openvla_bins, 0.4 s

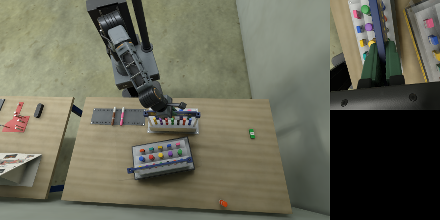R 38 12 818, 52 33 79, -4 93 -37, 7. Base. Camera 1934, -6 -37 -92

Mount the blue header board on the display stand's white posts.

128 129 131 128 128 128 1 128 128 128
